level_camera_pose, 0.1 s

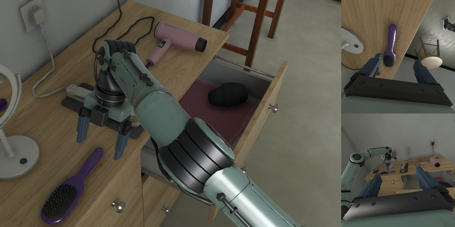R 438 456 520, -95 7 31, 31 9 95, 94. L -142 671 519, -22 93 -29, 91 9 -41, 88. Camera 779, 2 73 68, 100 -3 0
R609614380405507531531509595094 L464668380478593471591509459088

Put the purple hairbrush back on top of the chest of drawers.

L470661375479593470591508460094
